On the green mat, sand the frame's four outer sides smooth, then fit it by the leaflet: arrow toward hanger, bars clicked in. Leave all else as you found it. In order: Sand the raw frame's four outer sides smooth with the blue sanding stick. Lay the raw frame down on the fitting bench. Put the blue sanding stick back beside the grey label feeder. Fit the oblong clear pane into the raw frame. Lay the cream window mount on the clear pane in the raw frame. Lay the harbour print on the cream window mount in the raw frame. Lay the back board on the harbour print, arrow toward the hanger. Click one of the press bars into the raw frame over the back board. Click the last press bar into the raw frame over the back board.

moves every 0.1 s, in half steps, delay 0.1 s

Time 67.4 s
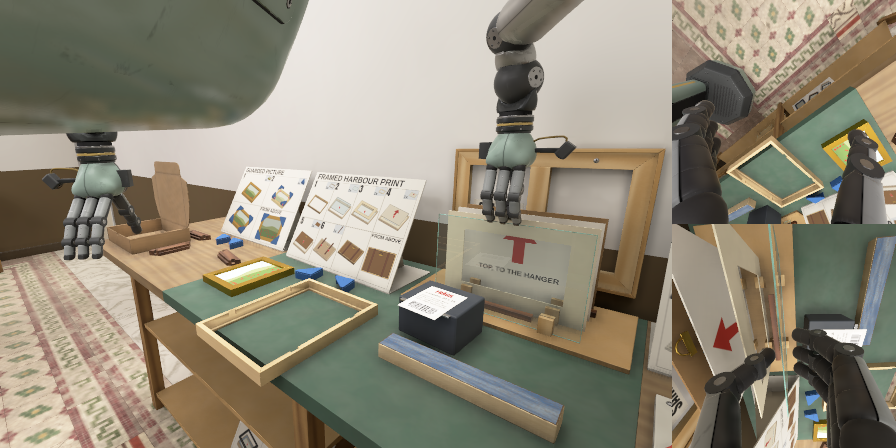C514 R584538406502600500431501427019t500481645i523518647m500518647r477518647e585441336 L395546407501600500498500600126t500584640i523417642m500418642r477418642e344452360

R501524496t500502499i500499499m500498499r500498499
R501518496t500510496i500495498m500494498r500495498
Rt500501500i500498500m500499500r500499500
Rt500505499i500498500m500497500r500497500
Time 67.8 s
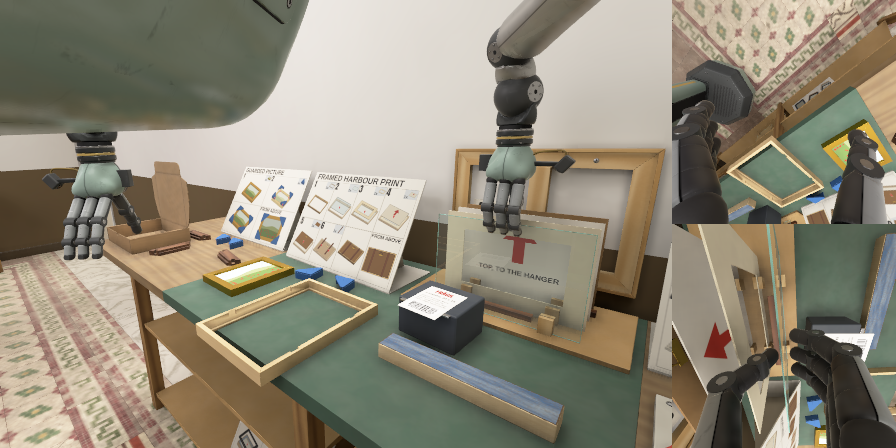C514 R585543406502600499431501428009t500486643i523514645m500513646r477514645e585445336 L396546407501600500498500600126t500584640i523417642m500418642r477418642e344452360

Rt500496502i500502501m500501501r500502501
Rt500500502i500499501m500497501r500498501
Rt500501502i500497501m500496501r500496501
Rt500503501m500495500
Rt500505500i500495500m500494500r500494500
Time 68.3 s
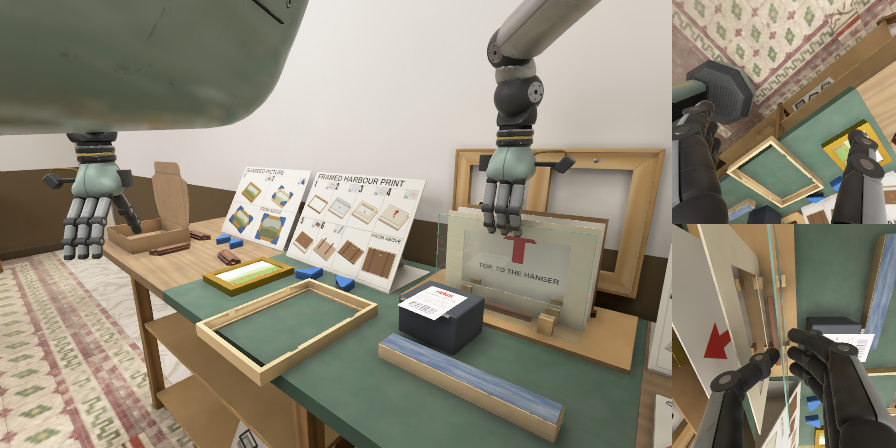C514 R585543406502600500431501428006t500486645i523513647m500511647r477512647e585445336 L396546407501600500498500600126t500584640i523417642m500418642r477418642e344452360

Rt500506500i500495500m500494500r500494500
Rt500506500i500495500r500494500
Rt500500499i500495500m500499500
Rt500512494i500495497m500492496r500493496
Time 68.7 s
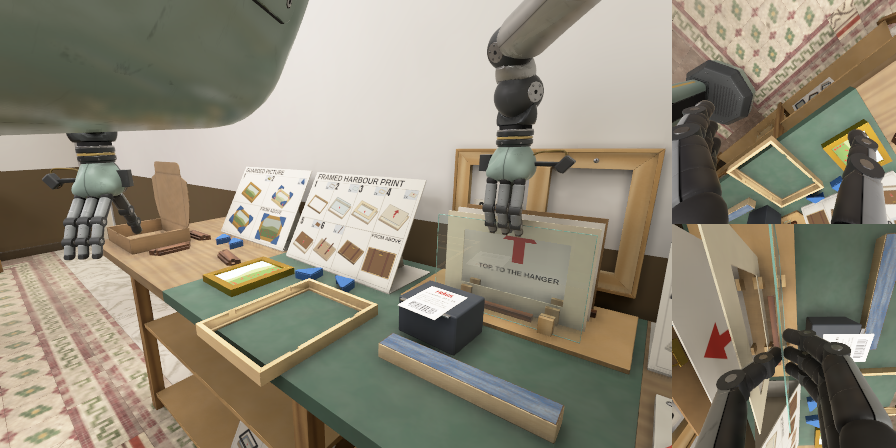C514 R585542406502600500431501428000t500490646i523507647m500507648r477507648e585445336 L396546407501600500498500600126t500584640i523417642m500418642r477418642e344452360

Rt500523486i500490494m500486492r500488493
Rt500532479i500486492m500482490r500484491
R499496498t500530480
R499478498
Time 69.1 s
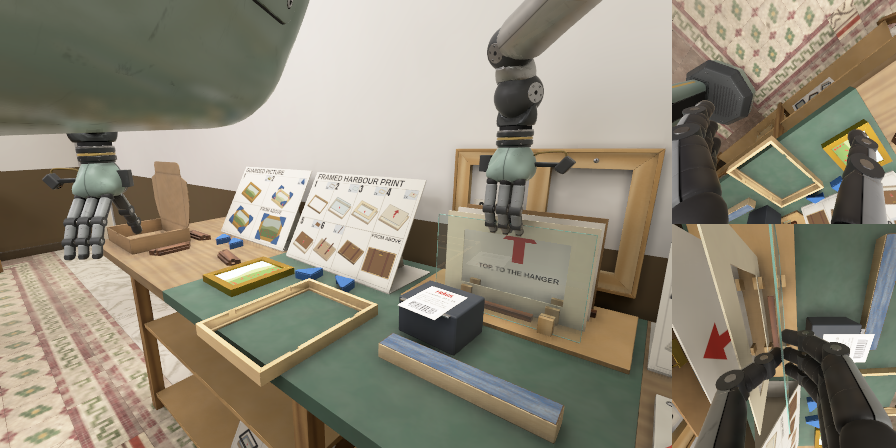C514 R585543406502600499431501427000t500492644i523506645m500505646r477505646e585445336 L396546407501600500498500600126t500584640i523417642m500418642r477418642e344452360

R499456498
R499438498500502500500
R494430498
R473426500498510506500e484460504
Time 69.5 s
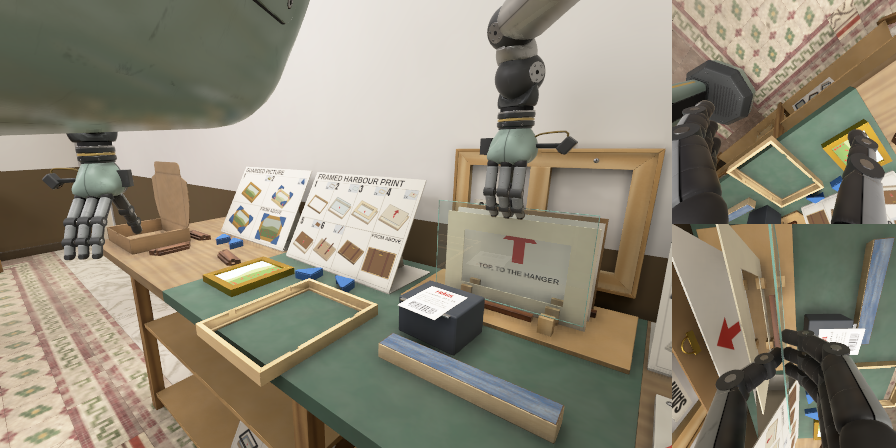C514 R584533406502600499431501428000t500492644i523506645m500505646r477505646e585441335 L396546407501600500498500600126t500584640i523417642m500418642r477418642e344452360

R448428499499520510500e482456505
R429428500498530514500e480454505
R416426501497534516500e476452505
R406434500497536518500e478460504
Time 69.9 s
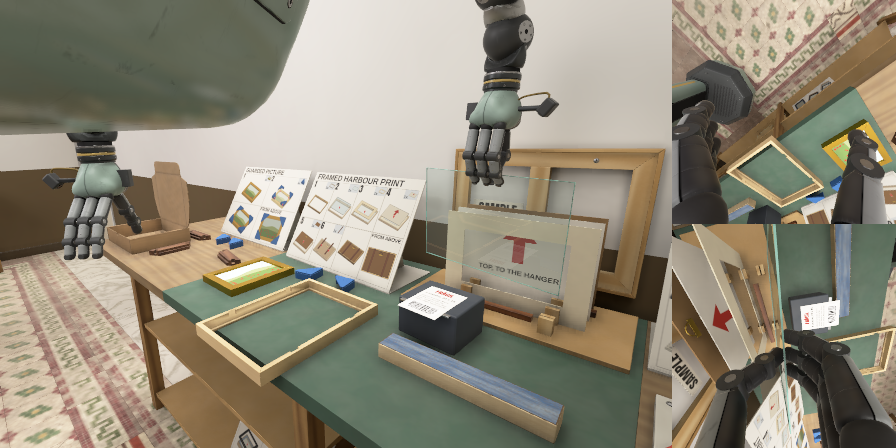C514 R572517407493600499419494441000t500492644i523506646m500505646r477505646e583431334 L396546407501600500498500600126t500584640i523417642m500418642r477418642e344452360

R401448498496538520500e487480502
R396468501496540522500r500483491e493492502
R391490502498542522500e501510504
R392516500498540520500e506530508
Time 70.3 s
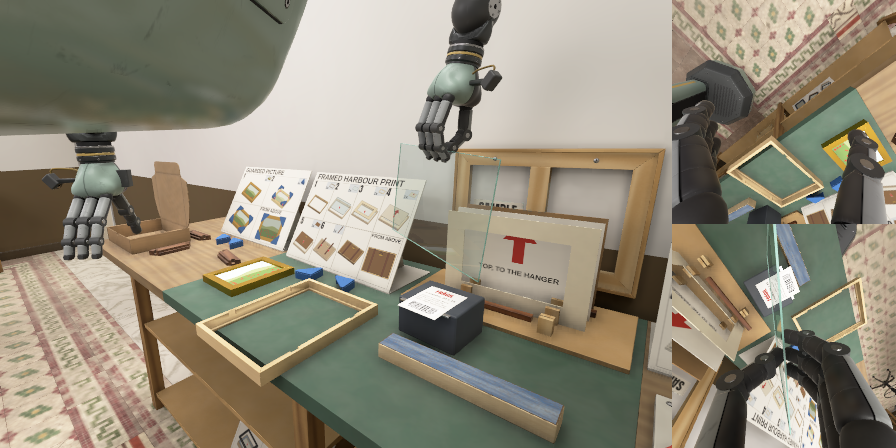C514 R549508407479598501408481467000t500492644i523506646m500505646r477505646e581425334 L395546407501600500498500600126t500584640i523417642m500418642r477418642e344452360

R394534498496538520500e507546512
R396542499496538520500e506554516
R396546501498536520500e504554516
R396546499499536518500
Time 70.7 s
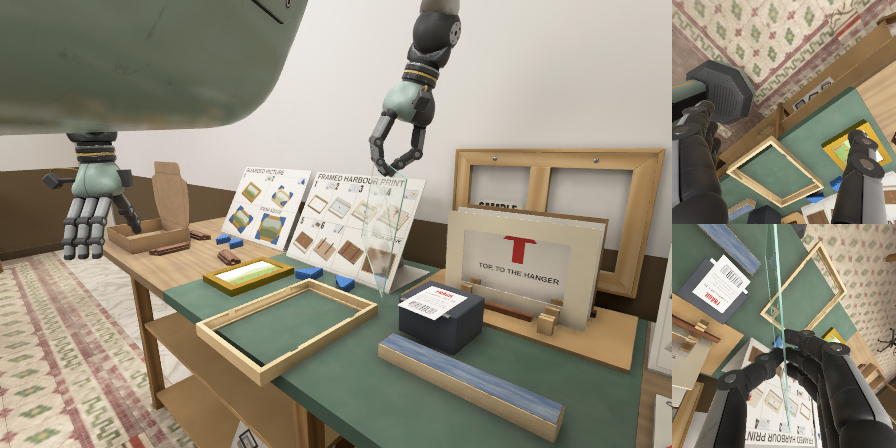C514 R525516408467594507406467495000t500492644i523506646m500505646r477505646e582433336 L395546407501600500498500600126t500584640i523417642m500418642r477418642e344452360

R399544497499536518500
R396546499499536518500
R398546499499536518500
R408542500499534518500
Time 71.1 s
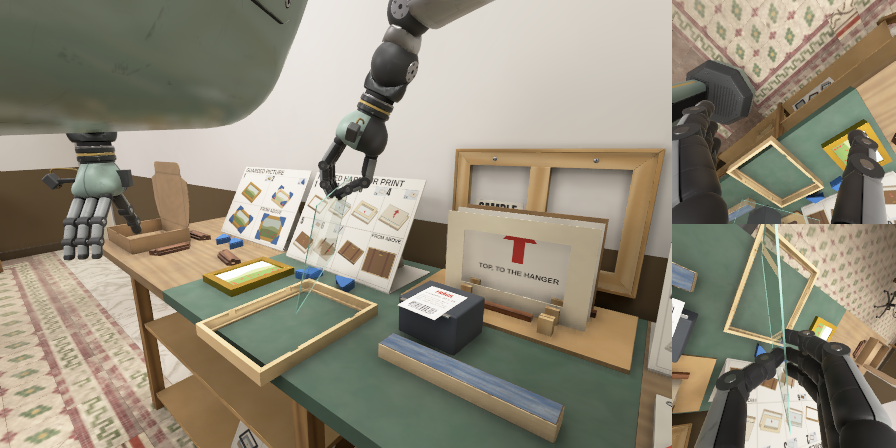C514 R502526409458589515413456520000t500492644i523506646m500505647r477505646e580445340 L395546407501600500498500600126t500584640i523417642m500418642r477418642e344452360

R421536500499528516500e479546521
R440526497499522510500
R462516495500514506500t500528482m500481490
R482506497501506504500
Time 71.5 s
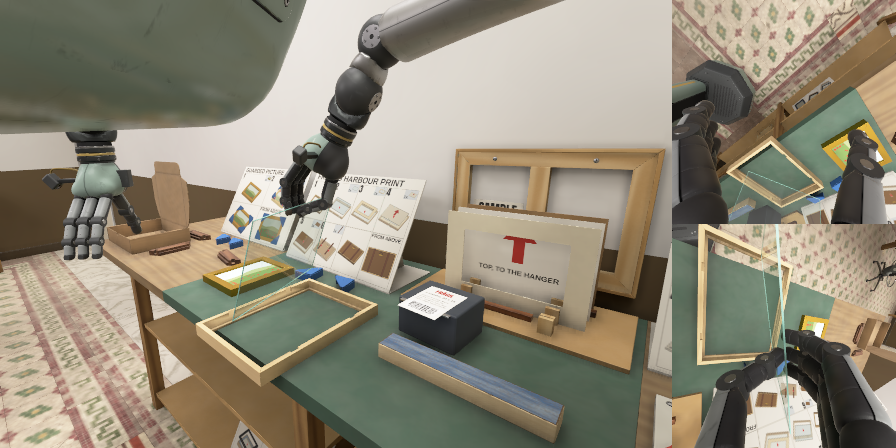C514 R486533409454586523423448537000t500492644i523506646m500505647r477505646e576455345 L395546407501600500498500600126t500584640i523417642m500418642r477418642e344452360

hold
hold
hold
hold
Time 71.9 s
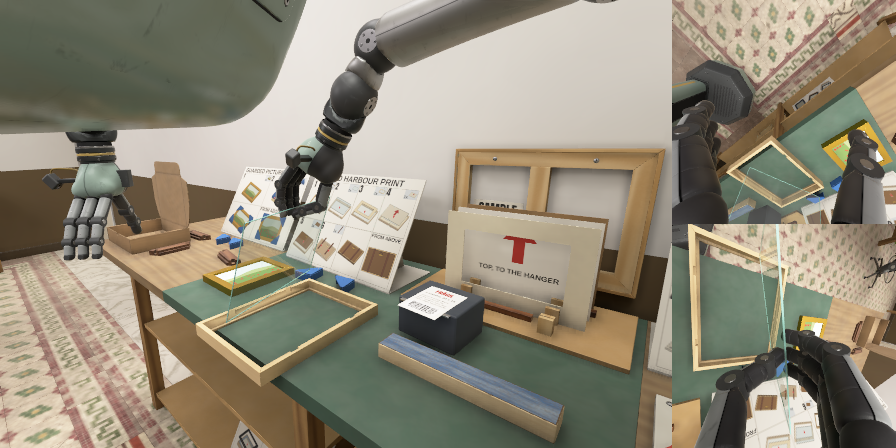C514 R484534409453585524424447538000t500492644i523506646m500505647r477505646e575457345 L395546407501600500498500600126t500584640i523417642m500418642r477418642e344452360

hold
hold
R503498497
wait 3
R504516495501500502500
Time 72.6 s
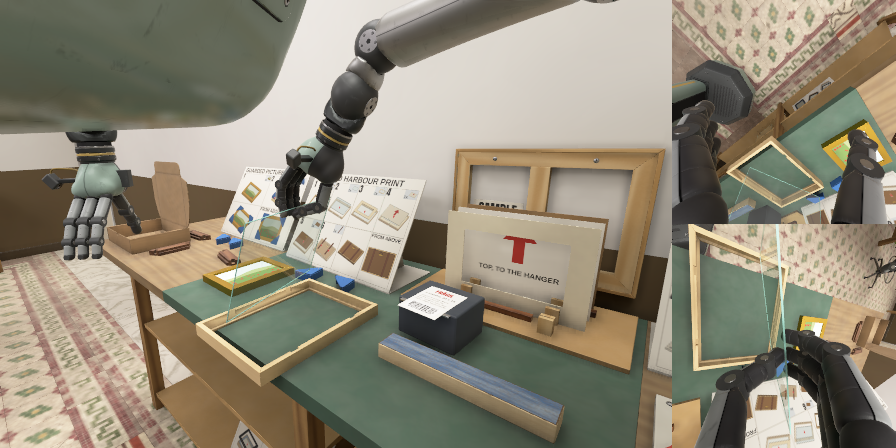C514 R484534409453585524424447538000t500492644i523506646m500505647r477505646e575457345 L395546407501600500498500600126t500584640i523417642m500418642r477418642e344452360

R506536493503500503500
R506546493505502506500
R503544497507504506500
R495530496508510509500
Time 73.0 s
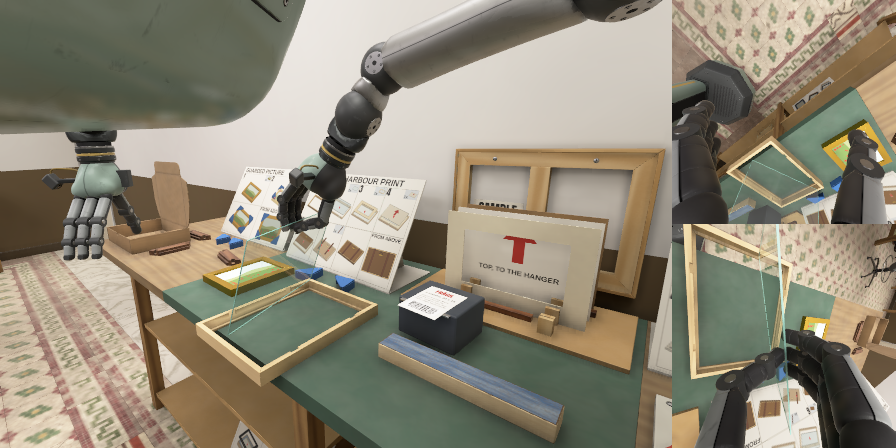C514 R485542409451583526426444537000t500492644i523506646m500505647r477505646e576462344 L395546407501600500498500600126t500584640i523417642m500418642r477418642e344452360

R485514496507518510500
R480506496509522513500e505526491
R480508498509522513500
R482508499509522513500
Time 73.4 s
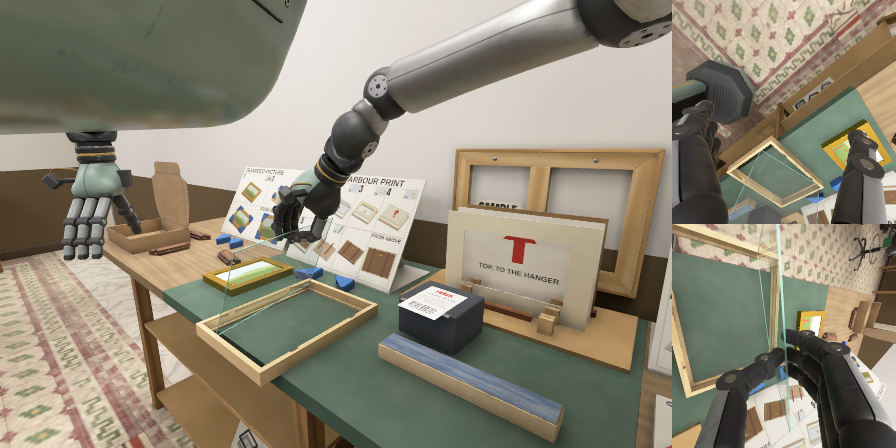C514 R481546409449577538436437543000t500493644i523506646m500505647r477505646e578468341 L395546407501600500498500600126t500584640i523417642m500418642r477418642e344452360

R486510498509522511500
R500514487508516509500
R516520475506508508500t500527483r500482490
R531528465506504508500
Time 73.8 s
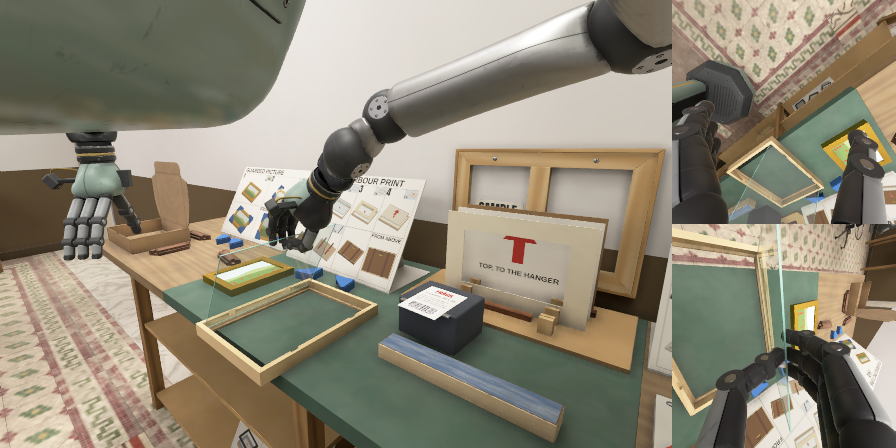C514 R479549408449571548447430547000t500493644i523506646m500505647r477505646e580476338 L395546407501600500498500600126t500584640i523417642m500418642r477418642e344452360

R538534461
R538538461503500503500
R535544465
R532550470e514516475
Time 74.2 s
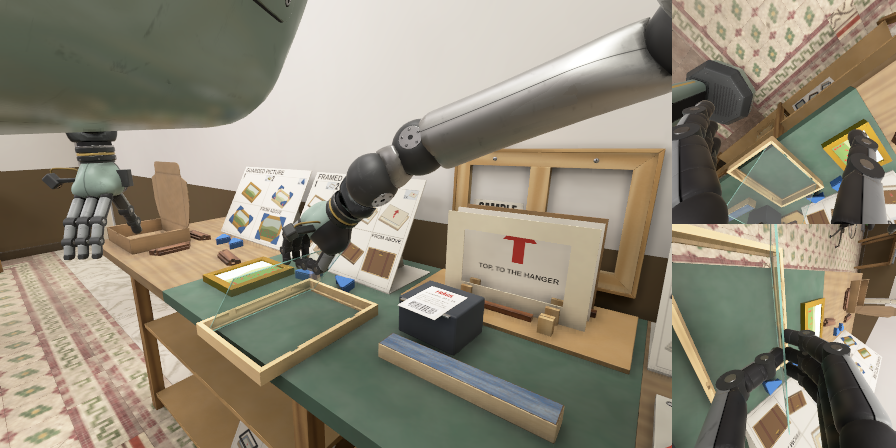C514 R487557401447568551450427546000t500492644i523506646m500505647r477505646e587481329 L396546406501600500498500600126t500584640i523417642m500418642r477418642e344452360

R529554473
R525556478
R521558477
R516554482t500529482i500487494r500484491
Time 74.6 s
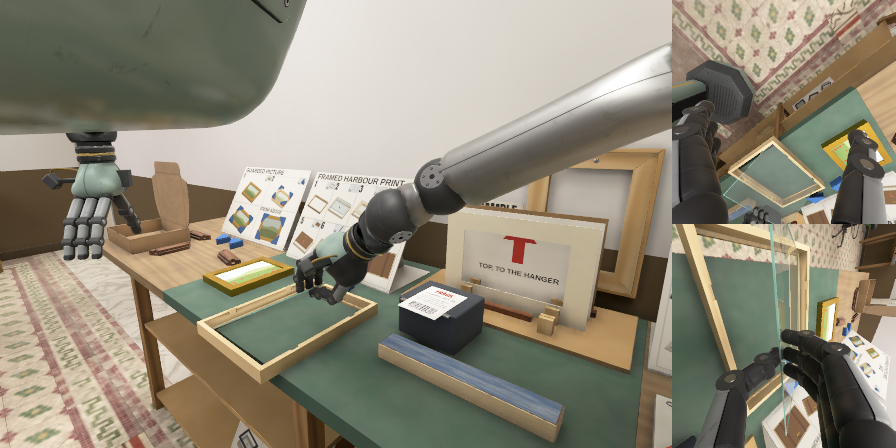C514 R493570395447568551450426545000t500491645i523506645m500505646r477504646e589486323 L395546407501600500498500600126t500584640i523417642m500418642r477418642e344452360

R513550485
R509542490
R506534493499500498500t500524486i500491496m500486493r500488494
R504520493494500492500t500509496i500497499m500495498r500496498e491496516
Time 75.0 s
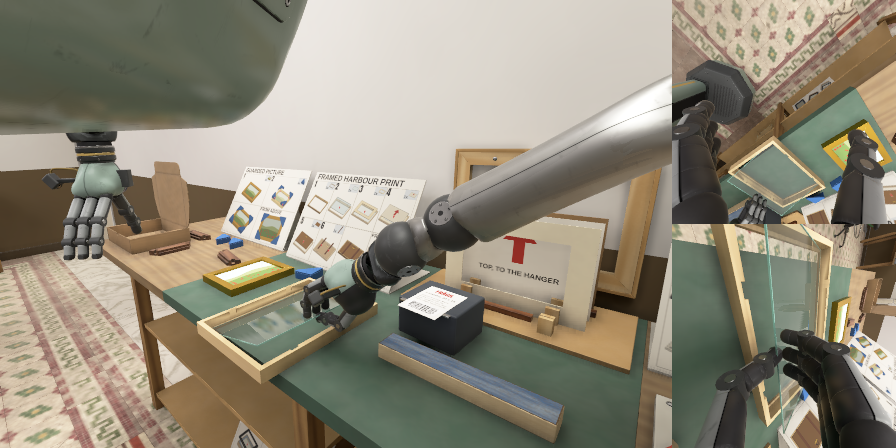C514 R495580393447567551450426545000t500489646i523505645m500505646r477505645e589491320 L395546406501600500498500600126t500584640i523417642m500418642r477418642e344452360

R504508493487500486500t500501499i500501500m500500501r500500501
R501500496480500482500t500501499m500501500r500501500
R498496501478500477500i500501500r500501500
R495496503476500474500t500502498i500501500m500501499r500501499
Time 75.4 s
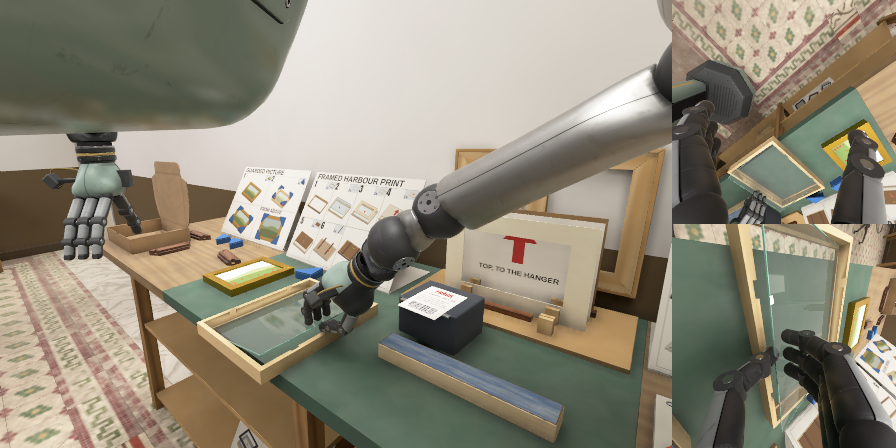C514 R496582392454577544443436552004t500485647i523506645m500507646r477506646e587489324 L395546407501600500498500600126t500584640i523417642m500418642r477418642e344452360

R495498503476500476500t500501498i500503500m500503500r500503500
R498500501478500477500t500499497i500508500m500509500r500508500
R498502499480500477500t500496497i500514501m500513500r500513501
R499502498481500480500t500496497i500514501m500513500r500514501
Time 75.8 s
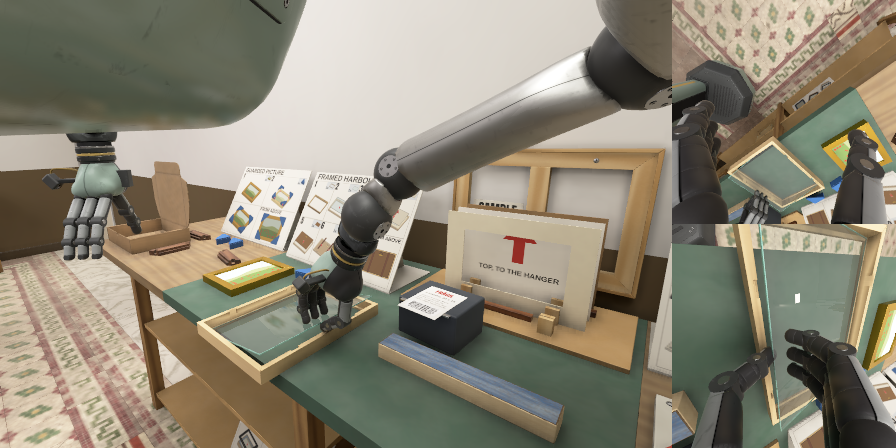C514 R495582393469590531434456561013t500482646i523512645m500513646r477511645e579484335 L395546407501600500498500600126t500584640i523417642m500418642r477418642e344452360

R501500498482500482500t500495498i500512501m500508500r500512501
R504498495486500485500i500502501m500501501r500504501e461482534
R507496492489500488500t500497500i500497500r500498500
R506498493t500499501i500495500m500497500r500496500
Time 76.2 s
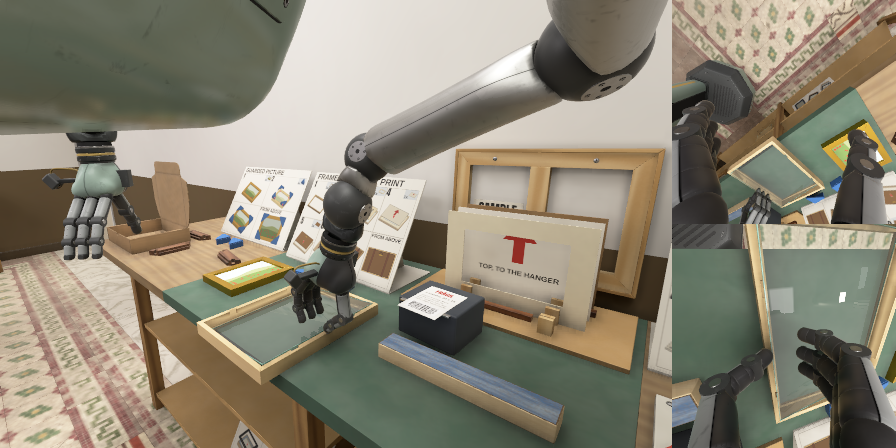C514 R496582392480596520430472565026t500478643i523523647m500521646r477523647e570481344 L395546407501600500498500600126t500584640i523417642m500418642r477418642e344452360

Rt500501502m500498500
Rt500502501r500498500
Rt500502501
R501494498
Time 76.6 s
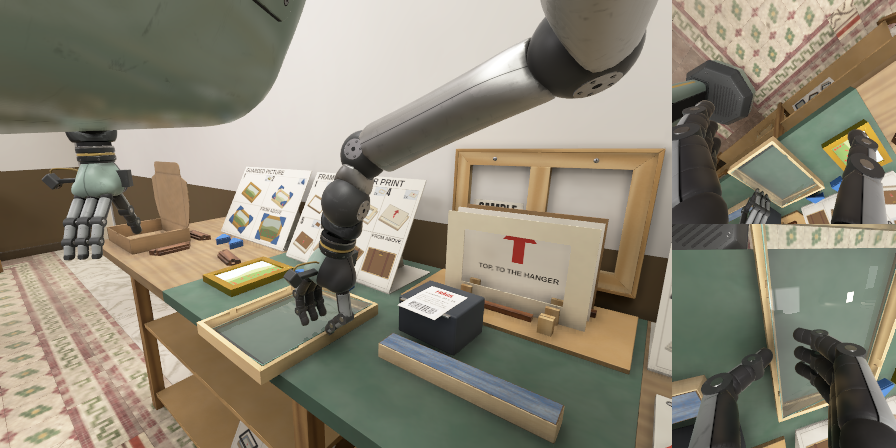C514 R497582392481597518429474566023t500478645i523519646m500519647r477520647e568480345 L395546407501600500498500600126t500584640i523417642m500418642r477418642e344452360

R503478497
R509460496500498500500
R523442498501490498500
R541432504499482496500
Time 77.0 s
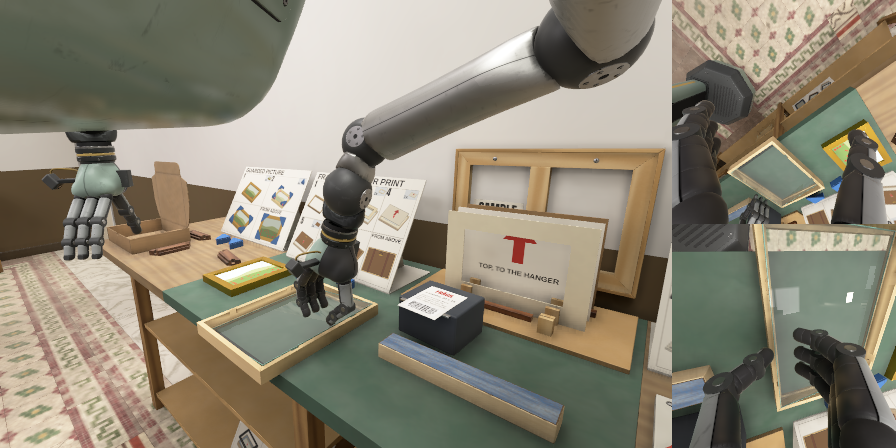C514 R498576392482597518428474565022t500479645i523519646m500519647r477519647e570478345 L395546407501600500498500600126t500584640i523417642m500418642r477418642e344452360

R569432514500472494500
R590440520500460494500t500501500e540440483
R602442523498454491500e537434482
R606444523499452489500
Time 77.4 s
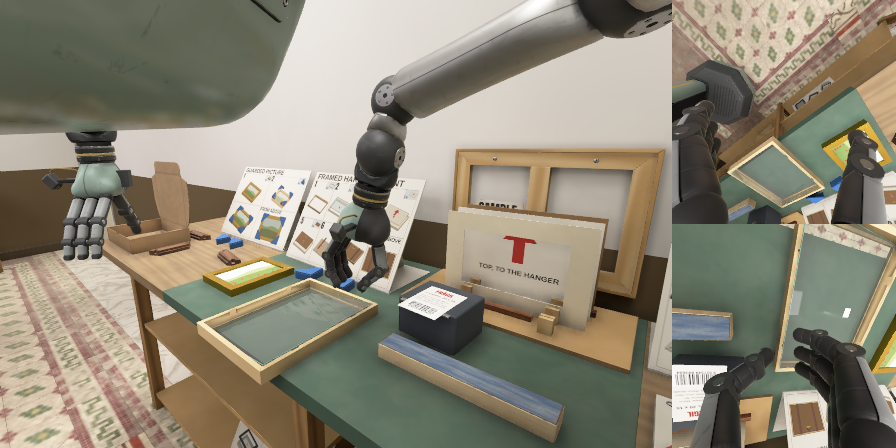C514 R514562395482597513413478545022t500479645i523519646m500519647r477519647e578466342 L395546407501600500498500600126t500584640i523417642m500418642r477418642e344452360

R604444522498452491500
R605444525498452491500
R603446524501452490500
R605446525501452490500
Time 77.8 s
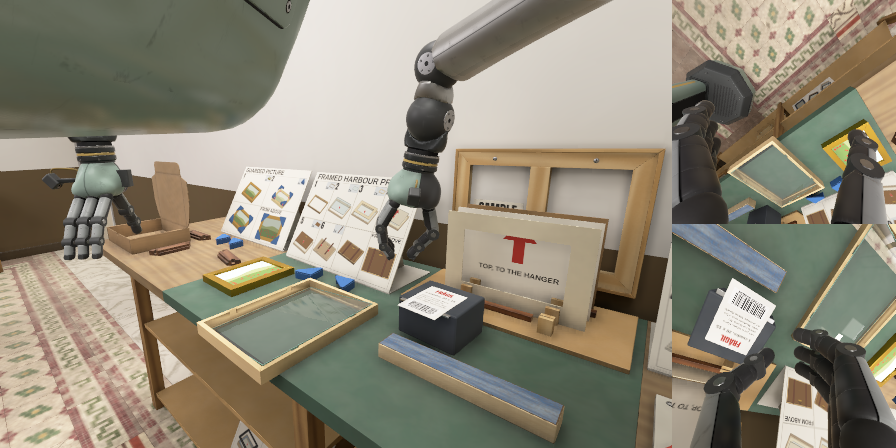C514 R537550401485599507402485511022t500480645i523519646m500519647r477519647e584454337 L395546407501600500498500600126t500584640i523417642m500418642r477418642e344452360

R606444523501452490500e496448499
R604446522499452489500i500499500m500499500r500499500
R603446524499452489500
R603446524501452490500
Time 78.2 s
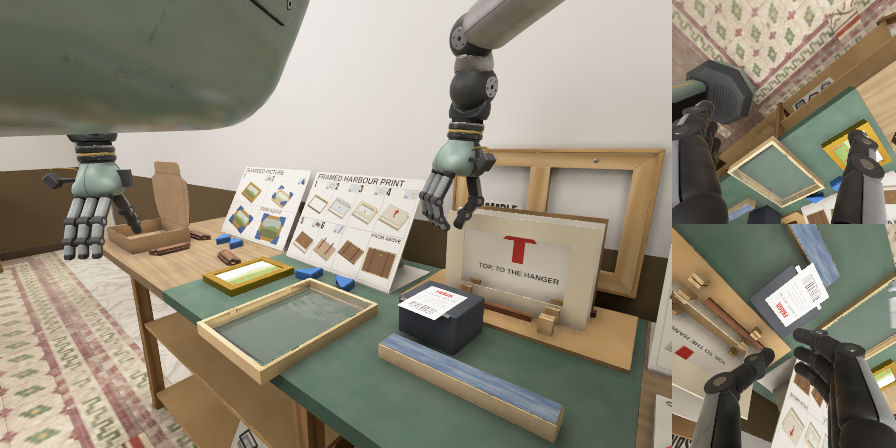C514 R560538406491600502404491475021t500480645i523519646m500519647r477519647e585443336 L396546407501600500498500600126t500584640i523417642m500418642r477418642e344452360

R605450525501450490500
R602464522499450489500
R592488519501454490500
R579510515501462490500
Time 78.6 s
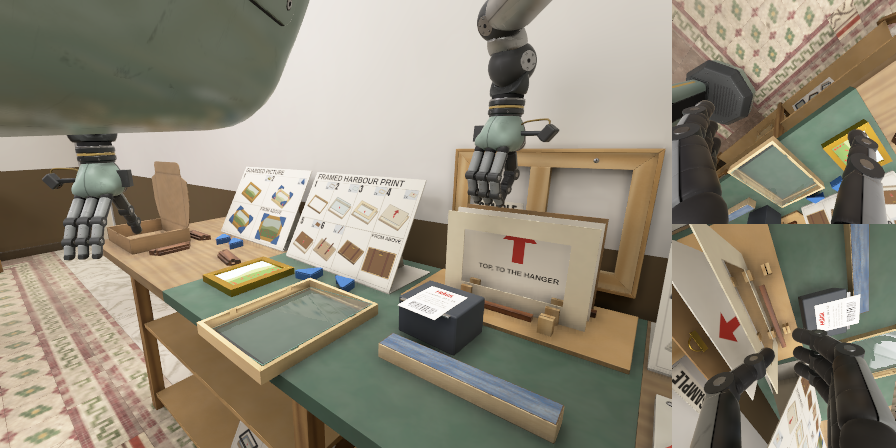C514 R582529412497600499418497442021t500480645i523518646m500518647r477518647e580437339 L396546407501600500498500600126t500584640i523417642m500418642r477418642e344452360

R555520510500472492500
R532518505501482496500
R515510500501492498500
hold
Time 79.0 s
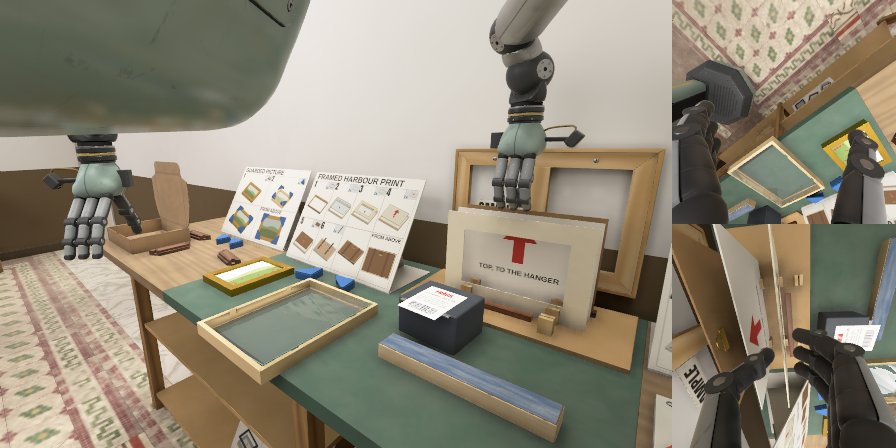C514 R593533414501600499430500428021t500480645i523518646m500518647r477518647e575440343 L396546407501600500498500600126t500584640i523417642m500418642r477418642e344452360

hold
hold
hold
hold
R500500494
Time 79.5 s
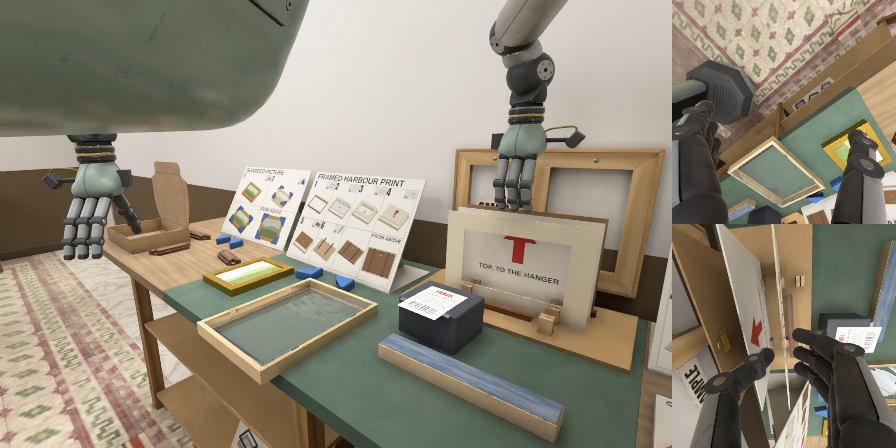C514 R593533414501600499431500428021t500480645i523518646m500518647r477518647e575440344 L395546407501600500498500600126t500584640i523417642m500418642r477418642e344452360

hold
hold
hold
R483488493499508502500 L515508506502494501500
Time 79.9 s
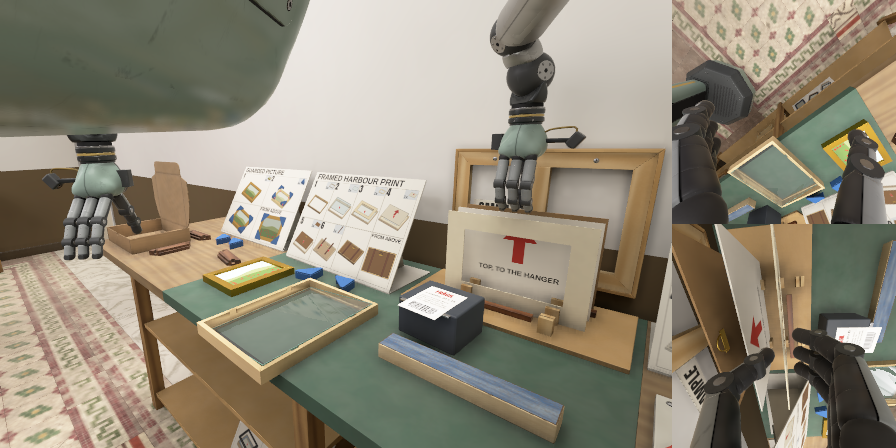C514 R593533414501600499431500428021t500480645i523518646m500518647r477518647e575440343 L396546407501600500498500600126t500584640i523417642m500418642r477418642e344452360

R464478489501518504500 L534520520501486502500
R442480485502528509500 L553530534501478502500
R425490478499538512500 L568540545504470501500
R411512476500544513500 L579546550506464502500
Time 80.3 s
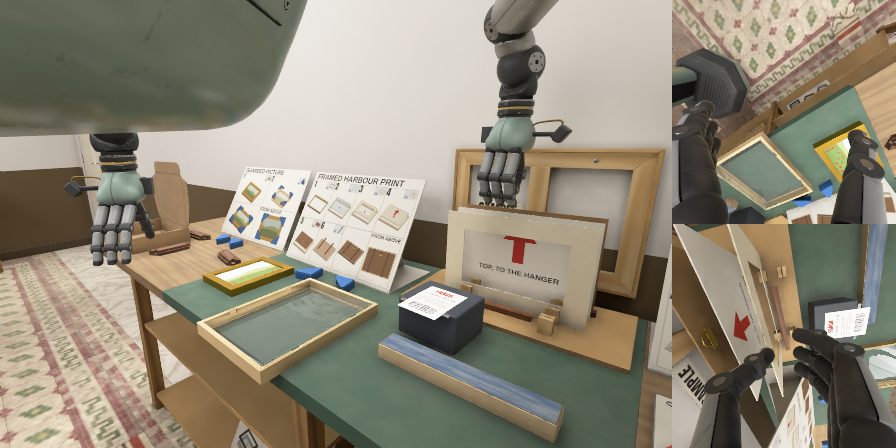C514 R584530412497600500420497440021t500480645i523518646m500518647r477518647e578438341 L404552413500600501485499599126t500584640i523417642m500418642r477418642e350453366

R405536474500544513500 L584550554506462502500
R405548474500544515500 L586552556506462502500
R405552474500544515500 L584552556506462502500
R407554475500544515500 L582550555506462502500
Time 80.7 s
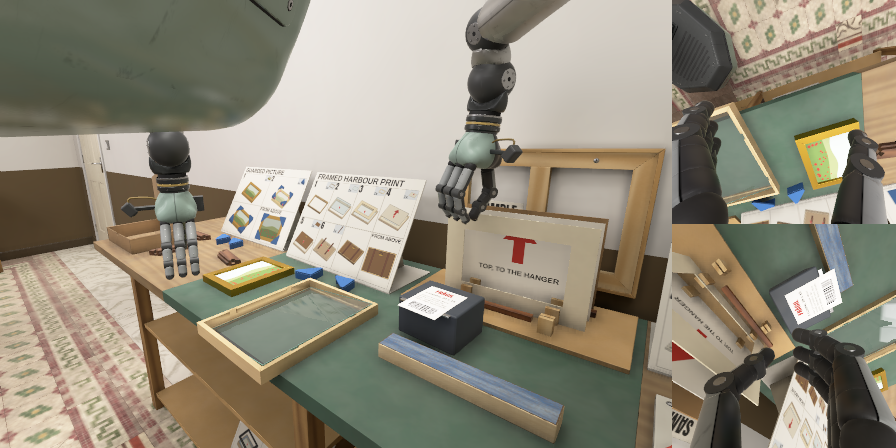C514 R563538407488599502405489469021t500480645i523518646m500518647r477518647e585443336 L422563425497600504457496590126t500584640i523417642m500418642r477418642e369460379

R405554474500544515500 L582550553506462502500
R407552477500544513500 L573546549505466504500
R405552476500544513500 L563540541506472502500
R405552474500544515500 L545526530506480502500
